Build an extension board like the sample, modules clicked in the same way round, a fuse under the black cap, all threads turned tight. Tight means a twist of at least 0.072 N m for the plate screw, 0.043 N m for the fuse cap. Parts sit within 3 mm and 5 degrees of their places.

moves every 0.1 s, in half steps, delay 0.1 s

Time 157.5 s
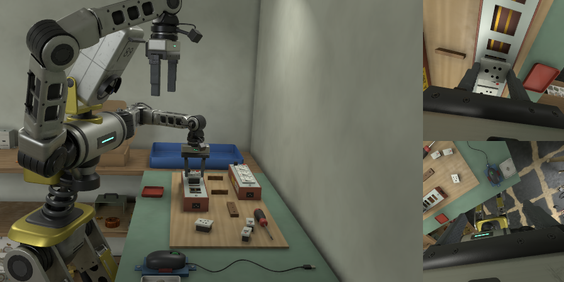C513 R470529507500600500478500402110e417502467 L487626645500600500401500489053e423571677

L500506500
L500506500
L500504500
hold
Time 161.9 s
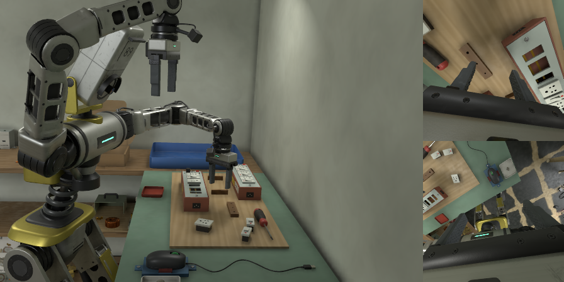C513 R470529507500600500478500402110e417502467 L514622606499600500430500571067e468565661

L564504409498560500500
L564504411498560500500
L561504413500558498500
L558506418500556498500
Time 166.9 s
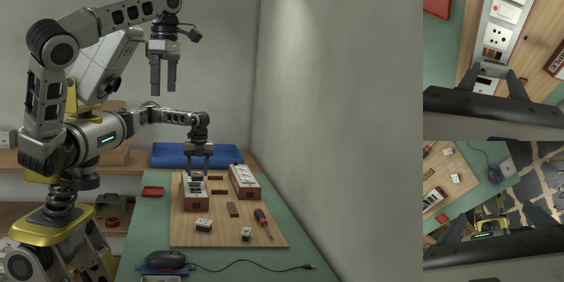C513 R470529507500600500478500402110e417502467 L490621633500600500599500516053e434569676

L494530509
L500520502
L500508500500500500500
hold
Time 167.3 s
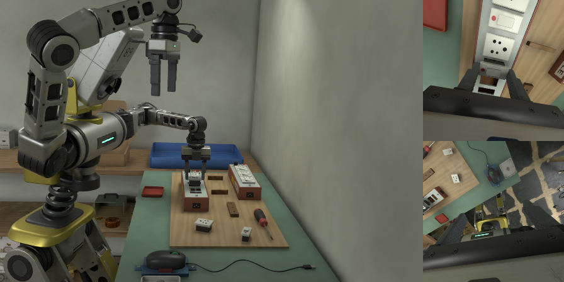C513 R470529507500600500478500402110e417502468 L488626635500600500599500511053e429571677

hold
L500502498
L500504498
L500506500
L500508500
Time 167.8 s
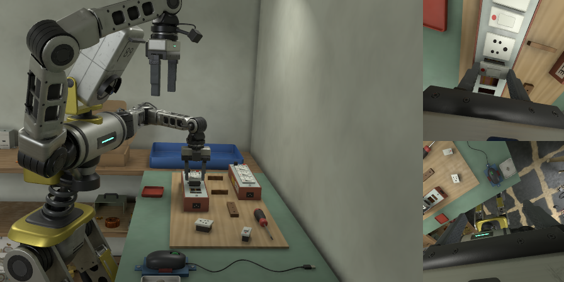C513 R470529507500600500478500402110e417502468 L488626635500600500599500511053e429570677

L500506500
L502504500
L500504500
hold
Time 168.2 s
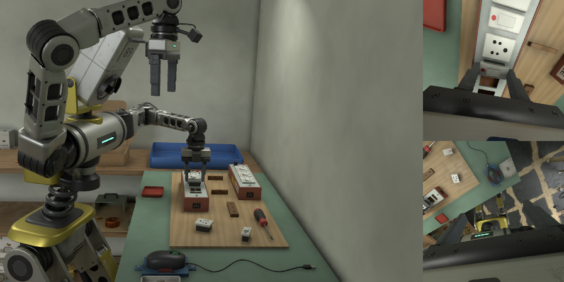C513 R470529507500600500478500402110e417502468 L488628635500600500599500511053e429570677

hold
hold
L500510500
L500522500
L500528498
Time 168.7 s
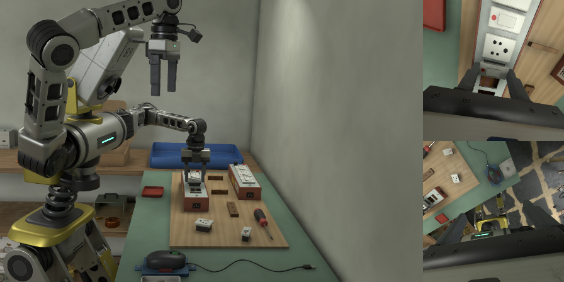C513 R470529507500600500478500402110e417502468 L488628635500600500599500511053e429570677

L500536498
L500536498
L500542500
L498536500
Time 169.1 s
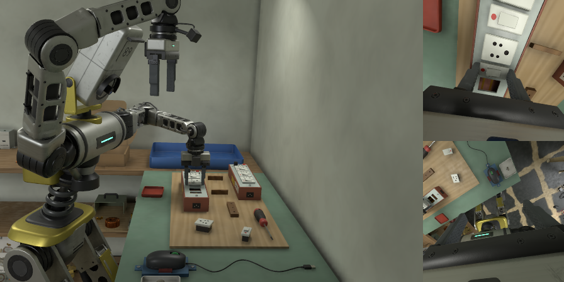C513 R470529506500600500478500402110e417502467 L488632635501600501599499511053e430570677

L498538500
hold
hold
L500526500
L500514500
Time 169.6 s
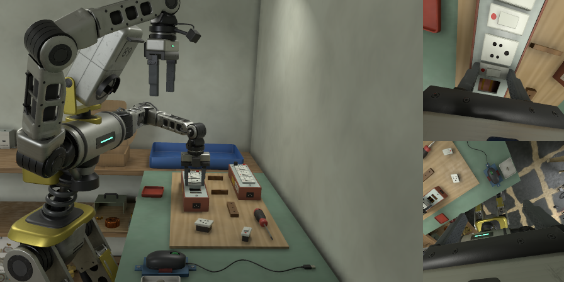C513 R469529506500600500478500402110e417502467 L488632635501600501599499511053e430570677

L500504500
L498496498
L498494498
L500494498
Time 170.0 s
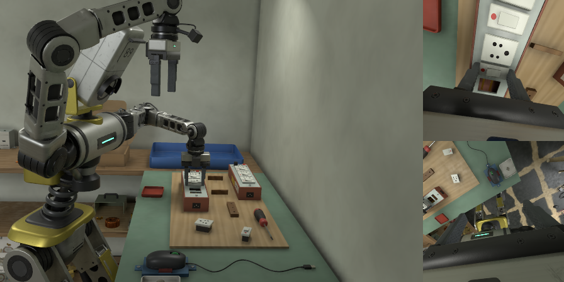C513 R470529507500600500478500402110e417502468 L488632635500600501599500511053e430570677

hold
L500496500
hold
L500500500
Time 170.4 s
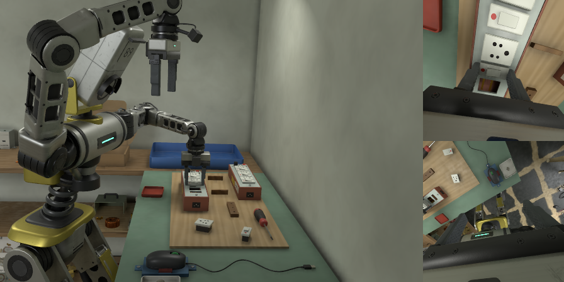C513 R470529507500600500478500402110e417502468 L488631635500600500599500511053e430570677

L500504500500500500511
L500506500
hold
hold
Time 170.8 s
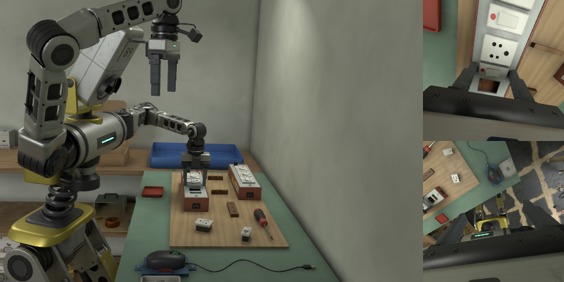C513 R470529507500600500478500402110e417502468 L488632635500600500599500511064e430570677

L500500500
hold
hold
L500480500
L500460498
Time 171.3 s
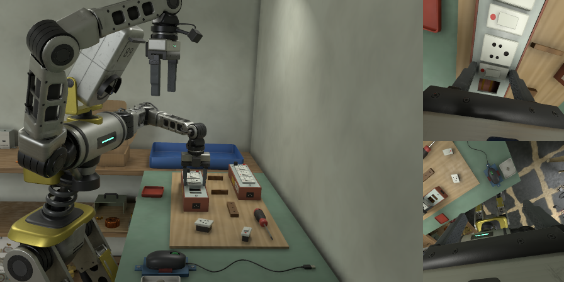C513 R470529507500600500478500402110e417502468 L488632635500600500599500511064e430570677

L501450488500502500500
L504452472500506500500
L512472443500510500500
L516494413500516500500
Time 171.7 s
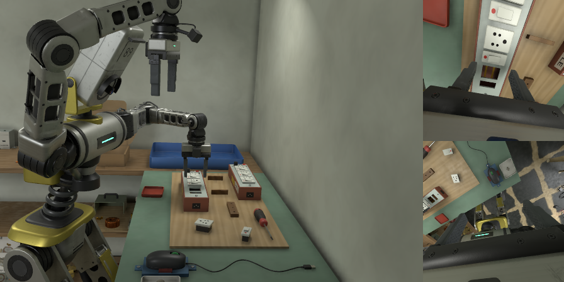C513 R470529507500600500478500402110e417502468 L489621630501600500600499508064e432570677

L519504392500520500500
Re500498500 L521506380500520500503e619482458
L522506376500520500500
L524504376500522500500
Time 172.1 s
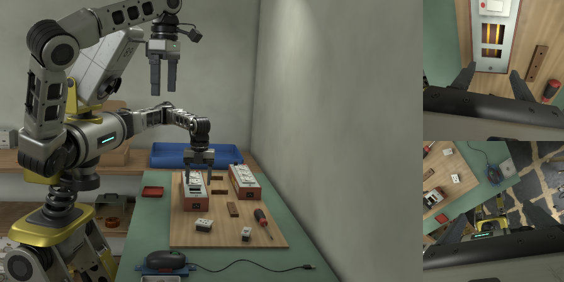C513 R470529507500600500478500402110e417502468 L493622606500600500600500494067e453568670

L522506376500522502500
L522506378498522500500
L518506383498520500500
L518510395498518500500e566494410
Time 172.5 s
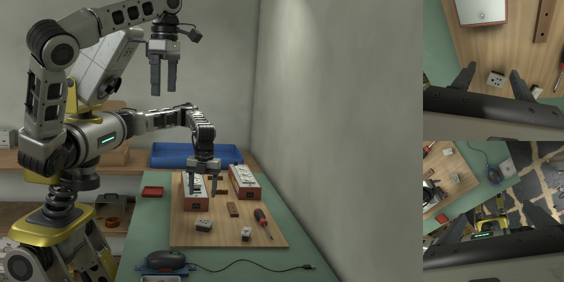C513 R470529507500600500478500402110e417502468 L497623579500600500597500478067e478565652

Re500500500 L514530423498514500500e545504430
L510550451500508498500
L503554476500504500500
L499546494498502500500
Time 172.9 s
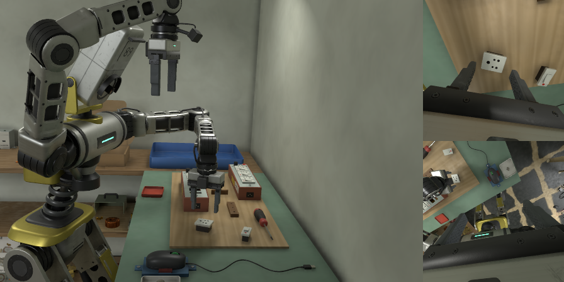C513 R470529507500600500478500402110e417502468 L499631564500600501595500469067e489566635

L500524500
L502508502
hold
hold
L498510500
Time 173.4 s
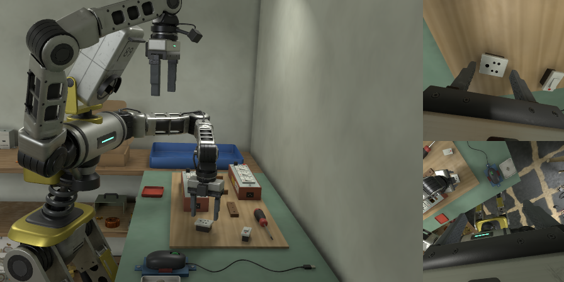C513 R470529507500600500478500402110e417502468 L500636564500600500595500469067e489569635

L498520500
L500524502
L500522500
L500514500
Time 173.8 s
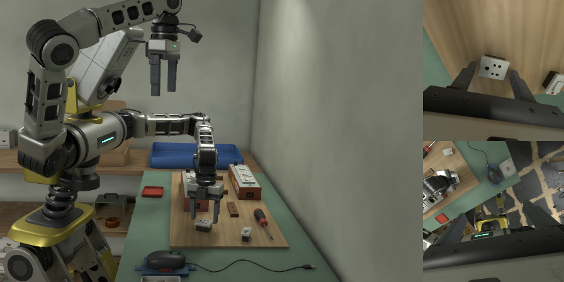C513 R470529507500600500478500402110e417502468 L499639564500600500595500469067e489571634

hold
hold
L500500500500500500460
L500500500500500500460
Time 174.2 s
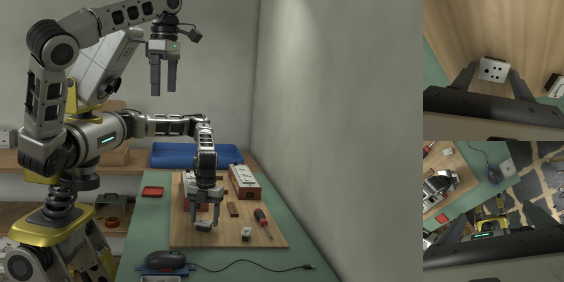C513 R470529507500600500478500402110e417502468 L499641564500600500595500469067e489572634

L500500500500500500460
L500500500500500500490
L500500500500500500490
L500500500500500500490
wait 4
L500478500
L500454500
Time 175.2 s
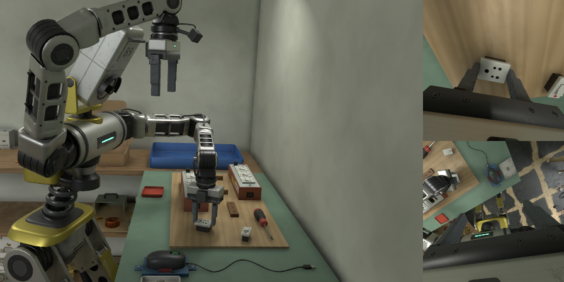C513 R470529507500600500478500402110e417502468 L499640564500600500595500469053e489572634

L500428500500498500500
L499412506502492500500
L496426518502472500500
L494454529500450500500
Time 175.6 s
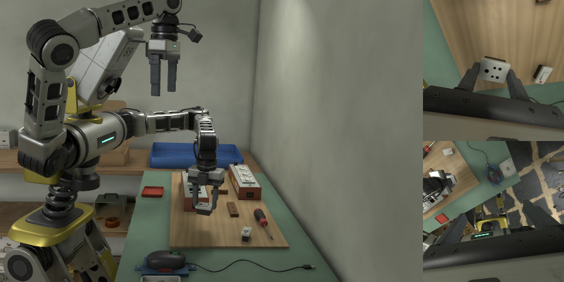C513 R470529507500600500478500402110e417502468 L499624565500600500597500474053e488566636

L493478542500430500500e475482540
L492492549500416500500
L491500551500410500500
L491502553500408500500
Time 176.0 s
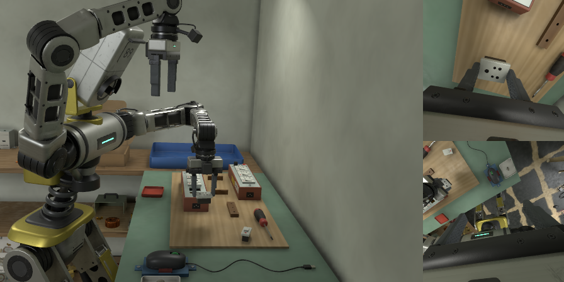C513 R470529507500600500478500402110e417502468 L498620574500600500596500529053e483562644

L491500553500408500500
L489500553500408500500
L489500553500408500500
L491500553500408502500e457498538
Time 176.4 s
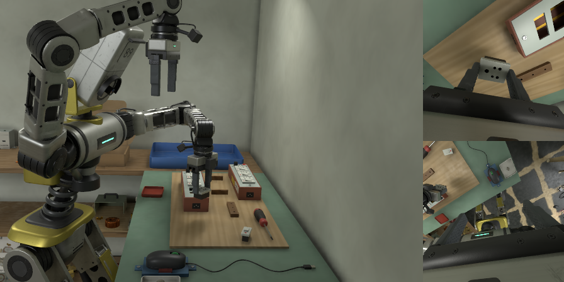C513 R470529507500600500478500402110e417502468 L496620586501600500555500584053e475564654

L491500553502408502500
L491500553502408500500
L488502555500408500500
L488500555500408500500
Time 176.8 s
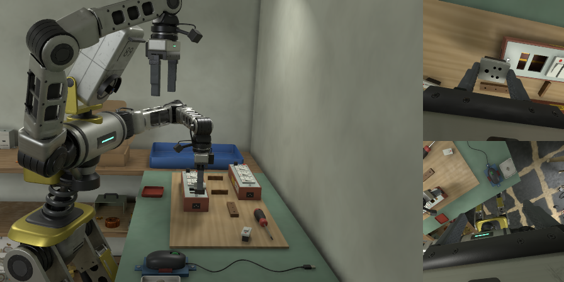C513 R470529507500600500478500402110e417502467 L494620598500600500488500599053e466564663

L491500553502408500500
L491500553502408500500
L491500553500408500500
L491500553500408500500
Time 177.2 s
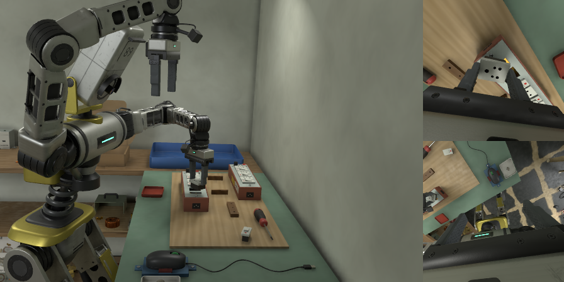C513 R470529507500600500478500402110e417502467 L492620610500600500427500568053e454567670

L491500553500410500500
L491500551500414500500
L491504541500428500500
L494512529502446500500
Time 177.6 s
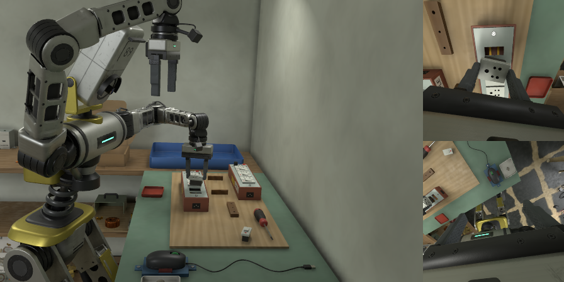C513 R470529507500600500478500402110e417502467 L490620621500600500400500509053e442569674

L497524516502470500500
L499532506
L500522502500498500500
hold
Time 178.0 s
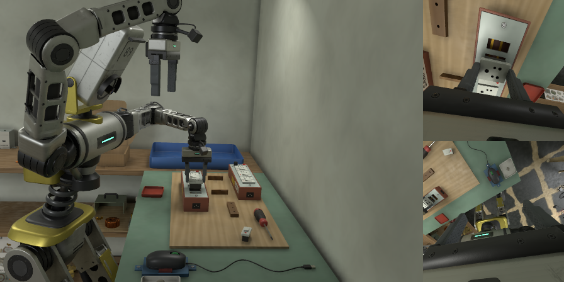C513 R470529507500600500478500402110e417502467 L489626624500600500401500489053e438569675

hold
hold
L501502496
L499504496
L498506498
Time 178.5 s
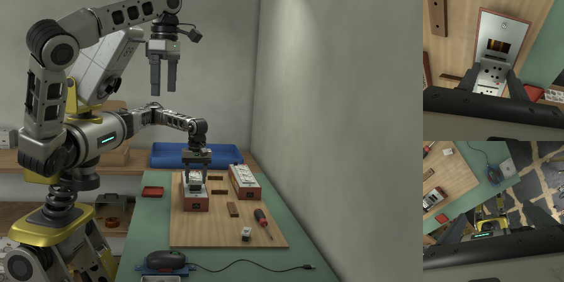C513 R470529507500600500478500402110e417502468 L489626624500600500401500489053e438569675

L500508500
L500506500
L500504500
L500504500
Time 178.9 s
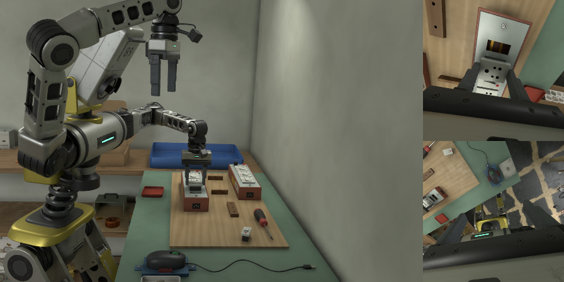C513 R470529507500600500478500402110e417502468 L489627624500600500401500489053e439569675

L500502500
hold
hold
L500510500
L500520500
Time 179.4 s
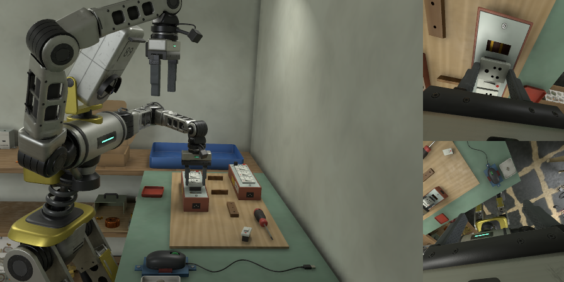C513 R470529507500600500478500402110e417502468 L489628624500600500401500489053e439569675

L500526500
L500528500
L500528500
L500536500
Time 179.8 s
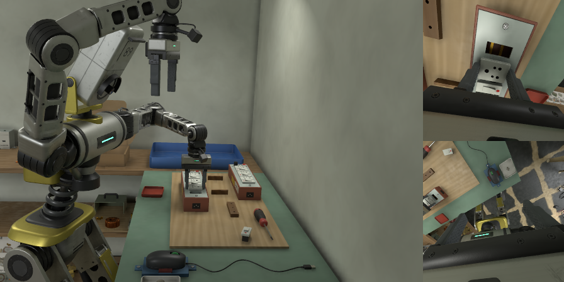C513 R470529507500600500478500402110e417502468 L489632624501600500401501489053e439569675

L500538500
L500538500
hold
L500536500
L500526500
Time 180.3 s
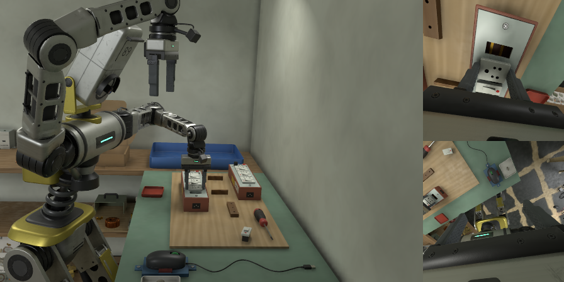C513 R469529506500600500478500402110e417502467 L489632624501600501401501489053e439569675

L500514500
L500504500
L500494500
hold
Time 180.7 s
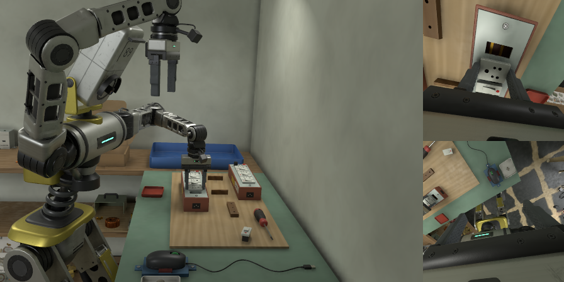C513 R470529507500600500478500402110e417502467 L489632624501600501401501489053e439570675

L500494500
hold
hold
hold
L500500498
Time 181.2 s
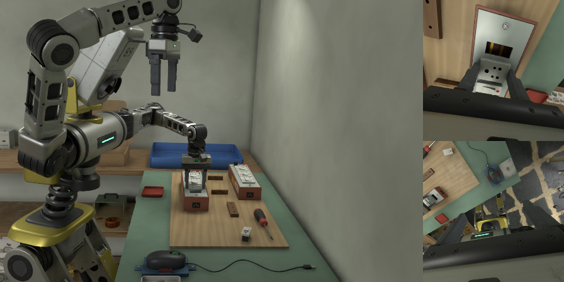C513 R470529507500600500478500402110e417502468 L489631624500600500401500489053e439569675

L500504498500500500511
L500504500
hold
hold
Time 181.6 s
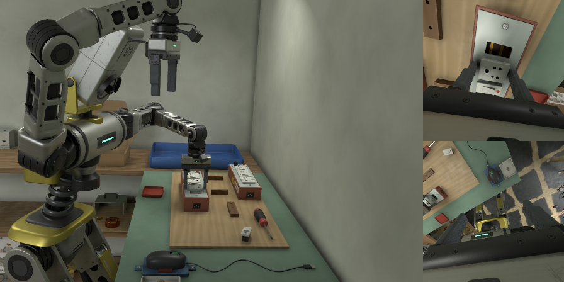C513 R470529507500600500478500402110e417502468 L489632624501600500401501489064e439569675

hold
hold
L498480500
L500458498
L506448489500508500500
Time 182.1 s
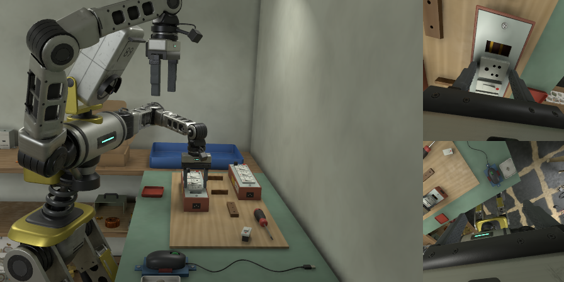C513 R470529507500600500478500402110e417502468 L489629624500600500401500489064e438569675

L515454477500518500500
L529474457500534500500
L540494437500548502500
L549504422500558502500
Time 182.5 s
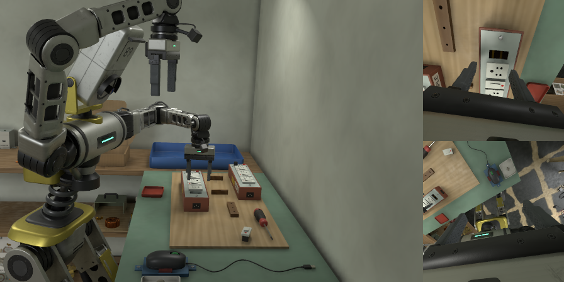C513 R470529507500600500478500402110e417502468 L493621617500600500400500508064e445568673

L553504415500564500500
L555504411500568498500e594492440
L555504411500568498503
L555504413500566500500
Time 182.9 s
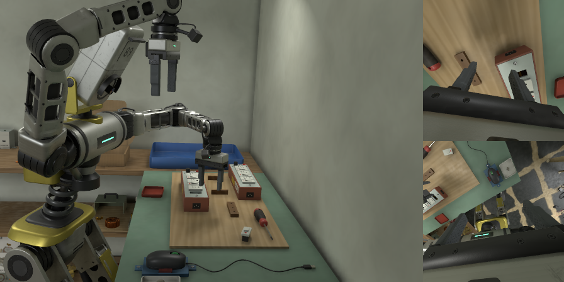C513 R470529507500600500478500402110e417502468 L505622598500600500416500555064e467568662

L555504413498566500500
L555504413498566500500
L555504413498568498500
L555504411498568498500
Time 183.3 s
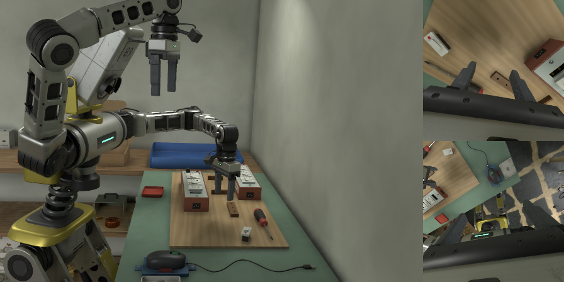C513 R470529507500600500478500402110e417502468 L517623579499600500453499588067e483568645

L555502413500566498500
L555502415500564500500
L551506421498562500500
L542522435498552498500
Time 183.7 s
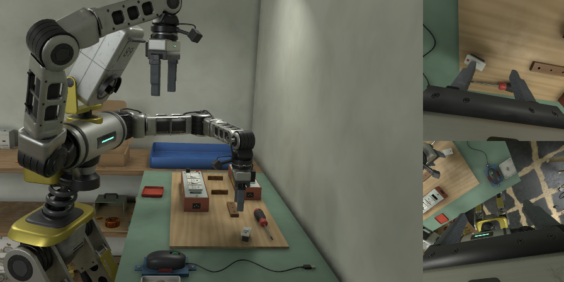C513 R470529507500600500478500402110e417502468 L528623559499600500501500600067e493568625

L532536454500538498500
L517546475500520500500
L508544493
L502528502498500498500
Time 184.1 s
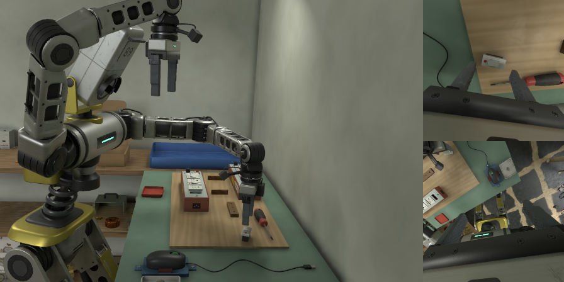C513 R470529507500600500478500402110e417502468 L533631550499600501525500597067e496572611

hold
hold
L500500500
L500502500
L500514500
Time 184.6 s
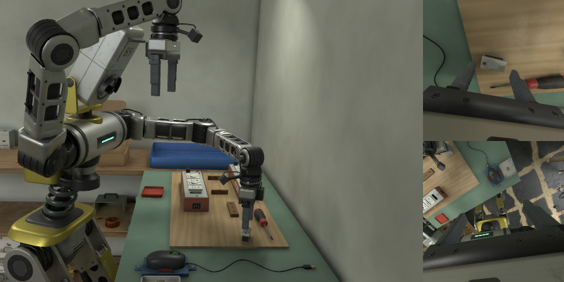C513 R470529507500600500478500402110e417502468 L534634551500600500525500597067e495573612

L500528498
L500532498
L498530500500502500500
L498518500
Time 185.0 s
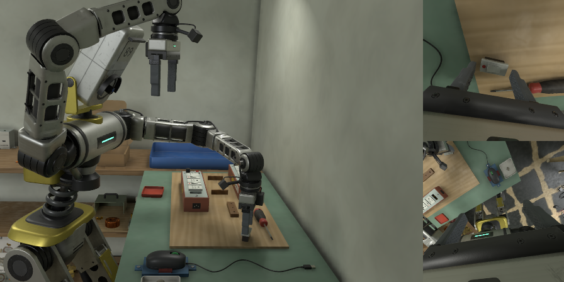C513 R470529507500600500478500402110e417502467 L534638550500600500525500597067e495576611

L500506500500500500500
hold
L500500500500500500460
L500500500500500500460
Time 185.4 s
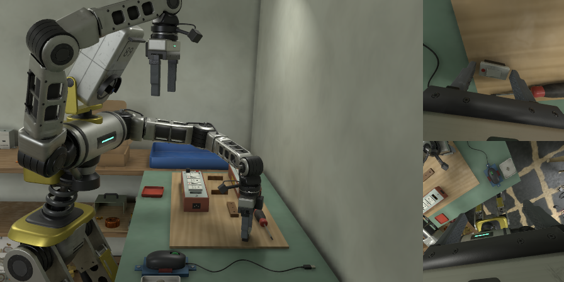C513 R470529507500600500478500402110e417502467 L533641551500600500525500597067e495577611

L500500500500500500460
L500500500500500500490
L500500500500500500490
L500500500500500500490
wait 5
L500478500
L500454502
